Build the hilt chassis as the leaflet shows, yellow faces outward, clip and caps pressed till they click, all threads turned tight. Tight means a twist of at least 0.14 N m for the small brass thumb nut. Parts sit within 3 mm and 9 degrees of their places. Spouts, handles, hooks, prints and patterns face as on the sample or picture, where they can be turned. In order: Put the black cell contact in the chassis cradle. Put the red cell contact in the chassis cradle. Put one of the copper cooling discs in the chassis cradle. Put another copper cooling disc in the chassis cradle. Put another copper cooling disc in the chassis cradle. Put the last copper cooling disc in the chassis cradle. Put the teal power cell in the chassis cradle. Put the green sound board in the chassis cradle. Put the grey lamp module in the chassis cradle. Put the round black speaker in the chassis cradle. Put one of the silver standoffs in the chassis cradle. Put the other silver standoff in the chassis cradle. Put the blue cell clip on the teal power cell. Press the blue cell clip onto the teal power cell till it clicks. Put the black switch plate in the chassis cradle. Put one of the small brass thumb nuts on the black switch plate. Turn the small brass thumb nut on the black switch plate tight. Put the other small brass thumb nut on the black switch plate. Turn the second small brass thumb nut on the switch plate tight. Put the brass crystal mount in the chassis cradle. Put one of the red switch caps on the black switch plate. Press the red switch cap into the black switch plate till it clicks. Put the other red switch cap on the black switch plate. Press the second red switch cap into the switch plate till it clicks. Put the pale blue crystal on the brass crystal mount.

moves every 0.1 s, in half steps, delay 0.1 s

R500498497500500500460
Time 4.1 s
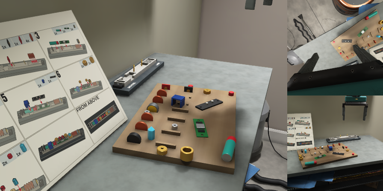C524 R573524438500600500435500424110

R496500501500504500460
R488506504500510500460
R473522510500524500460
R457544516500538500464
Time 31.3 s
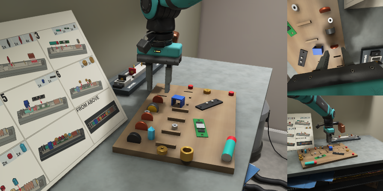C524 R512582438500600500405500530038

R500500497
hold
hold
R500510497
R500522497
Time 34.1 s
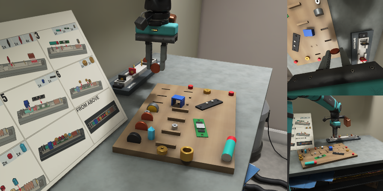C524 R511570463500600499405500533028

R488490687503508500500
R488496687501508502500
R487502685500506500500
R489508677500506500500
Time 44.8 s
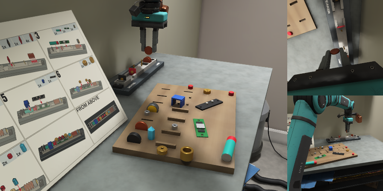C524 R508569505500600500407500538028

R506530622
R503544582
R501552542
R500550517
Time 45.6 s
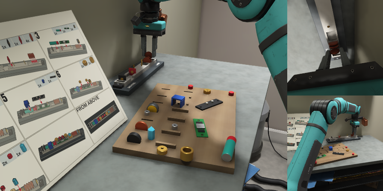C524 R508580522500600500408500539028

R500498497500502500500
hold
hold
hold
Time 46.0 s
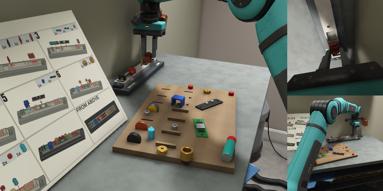C524 R508580522500600500408500540028

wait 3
R499496496
hold
hold
R500498497
R500500497
R500502497
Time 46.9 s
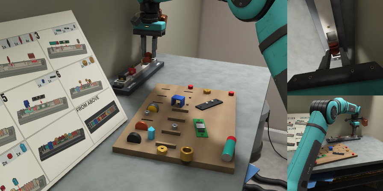C524 R508580522500600500408500540028

R500504497
R500506497
R500508497
R500510497
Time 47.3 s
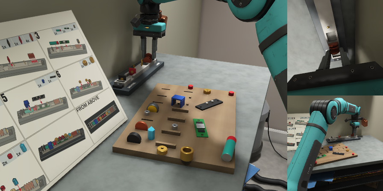C524 R508582522500600500408500540028

R500512497
R500510497
hold
hold
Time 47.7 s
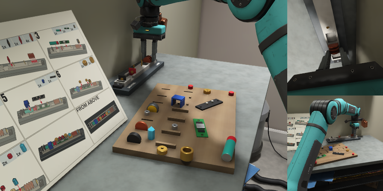C524 R508584522500600500408500540028

hold
R499496498500498500510
R499496498500498500507
hold
hold
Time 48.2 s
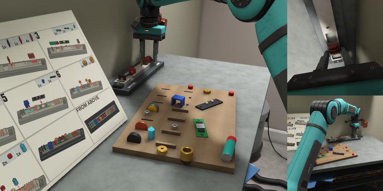C524 R508584522500600500408500539038

hold
hold
hold
hold
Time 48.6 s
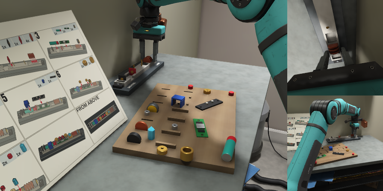C524 R508584522500600500408500539035

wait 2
R500486497
R502474496
R501452494
R501436484
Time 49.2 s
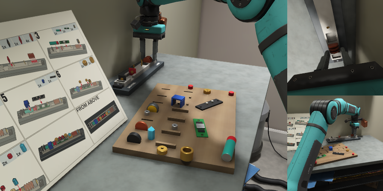C524 R508581521500600500408500539035

R497434445
R495442399
R492456357501498502500
R490470331501496502503
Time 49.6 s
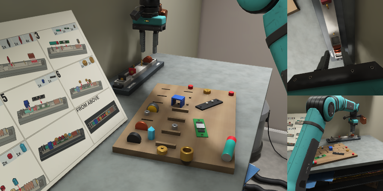C524 R508573510500600500408500539035

R491484318
R490492314500496500500
R490496311500496500500
R490498311499494498500
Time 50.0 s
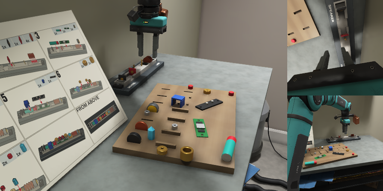C524 R506571483500600501407499537038

R490502311
R492504313499494498500
R492506313
R492506313498496501500
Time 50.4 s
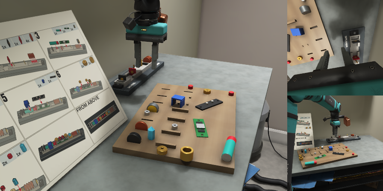C524 R504572455501600501406500534038

R490508311498496501500
R489512312498496501500
R490516314500496500500
R491520318500496500500
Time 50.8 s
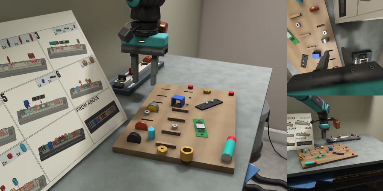C524 R502574427500600501405500532038

R493524334500496500500
R493528359498496501500
R495534402
R497538442
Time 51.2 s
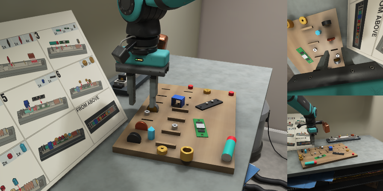C524 R501578404500600501405500530038

R498530474
R500518490
hold
hold
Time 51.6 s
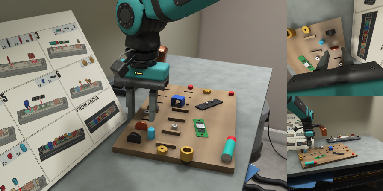C524 R501582400500600500405500530038

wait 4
R500498500
hold
hold
R503510500
R503522500
R503532500
R502534499
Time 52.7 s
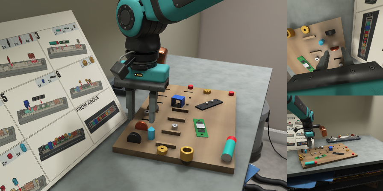C524 R501584401500600500405500530038

R502524499
R502514499
hold
R502500499
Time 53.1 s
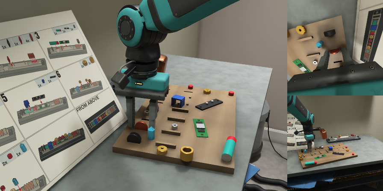C524 R501588401500600500405500530038

R502498499500500500485
hold
hold
hold
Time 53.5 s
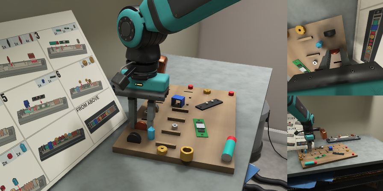C524 R501589401500600500405500530028

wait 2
R502488499
R502474499
R500450497
R501432504
R502418533
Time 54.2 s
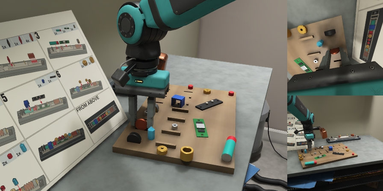C524 R501585401500600500405500530028

R506416572500502500500
R509432617
R511450651500504500500
R512468672
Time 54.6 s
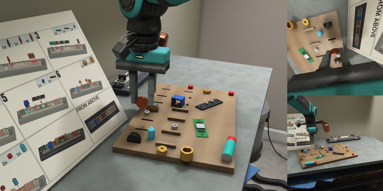C524 R501573412500600500405500531028

R512476682502504499500
R514482685502504499500
R514486685502504499500
R513490687502504499500
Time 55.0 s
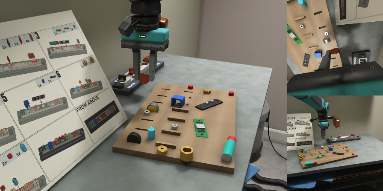C524 R503569439500600499406500533028

R513492687502504499500
R513494687503506500500
R513496687
R514498685501506502500
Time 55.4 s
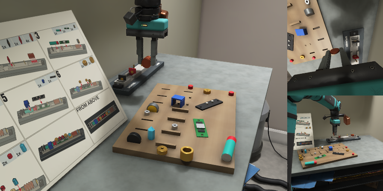C524 R505568468500600499406500535028

R513500687
R513504687502504499500
R512506682502504499500
R512510675
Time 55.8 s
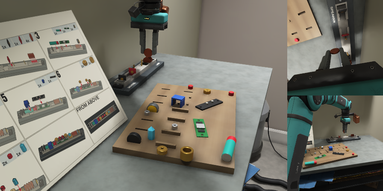C524 R507569497500600499407500537028

R510514659503504500500
R508530623
R505544581
R504552542
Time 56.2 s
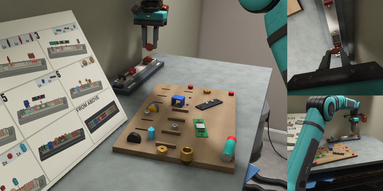C524 R509572520500600500408500539028

R501550519500500500500
R501534504
R500520500
hold
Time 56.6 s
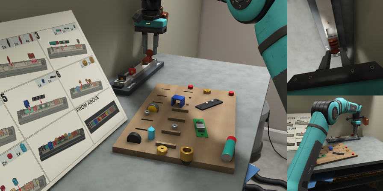C524 R509579524500600500408500539028

hold
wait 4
R499496496
hold
hold
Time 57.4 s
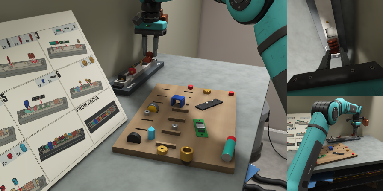C524 R509580524500600500408500539028

R499498496
R500502497
R500504497
R500504497
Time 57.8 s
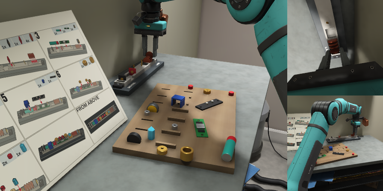C524 R509581524500600500408500539028

R500500497
R500494497
R500494497
R500498497
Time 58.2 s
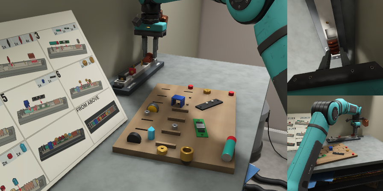C524 R509581524500600500408500539028

R500502497
R500506497
R500510497
R500512497
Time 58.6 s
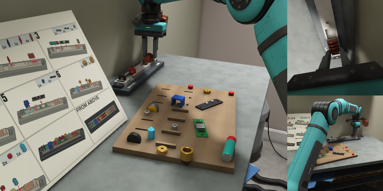C524 R509582524500600500408500539028

R500510497
hold
hold
hold
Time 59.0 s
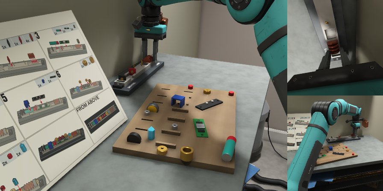C524 R509584524500600500408500539028

hold
R499498498500500500510
R499498498500500500507
hold
R500496497
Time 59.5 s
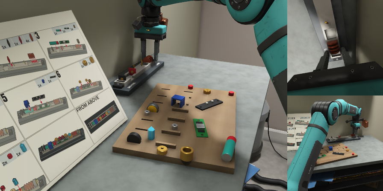C524 R509584524500600500408500539035

hold
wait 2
R502486499
R500472497
R501450494
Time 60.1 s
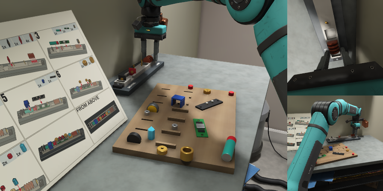C524 R509584524500600500408500539035

R503434483
R513434443
R525444399
R536460357
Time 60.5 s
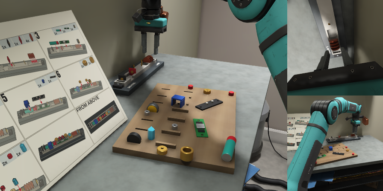C524 R510575520500600500408500539035

R543472332500502500492
R545484321500502500500
R544490316
R546494315
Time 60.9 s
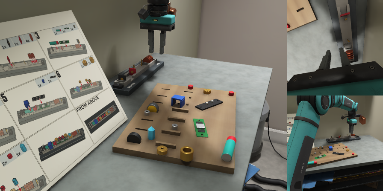C524 R516571496500600500408500540027

R544496314
R546498315
R547500314
R546502315
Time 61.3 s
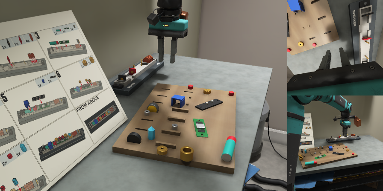C524 R522571468500600500408500540027

R547502314
R546504315
R546504315
R546506315
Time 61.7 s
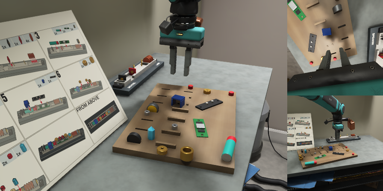C524 R529572440500600500408500540027

R546508315500502500500
R546510315
R546512315
R545516318
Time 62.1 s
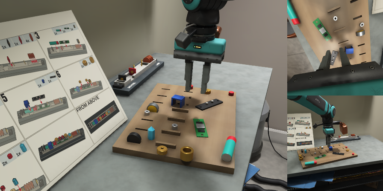C524 R536574412500600501409500541027

R545518321
R540522339
R535526362
R523534403
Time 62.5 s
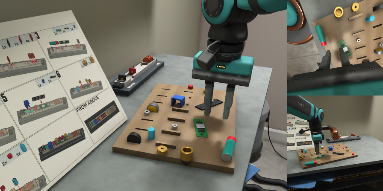C524 R542577386500600501409499541027

R515538442
R507530472
R503518490
hold
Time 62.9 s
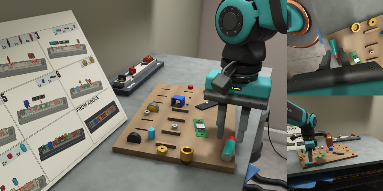C524 R544582376500600501409500541027

hold
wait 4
R503498500
hold
hold
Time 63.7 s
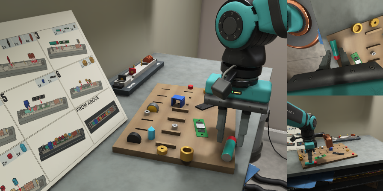C524 R544583376500600500409500541027

hold
hold
R502508499
R502518499500502500500
R502528499
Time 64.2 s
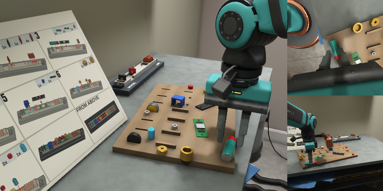C524 R545584376500600500409500541027

R502530499
R502522499
hold
hold
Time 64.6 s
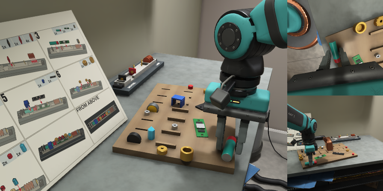C524 R545588376500600500409500541027

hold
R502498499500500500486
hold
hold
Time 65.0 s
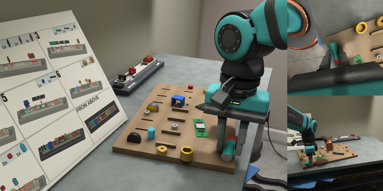C524 R545588376500600500409500541019

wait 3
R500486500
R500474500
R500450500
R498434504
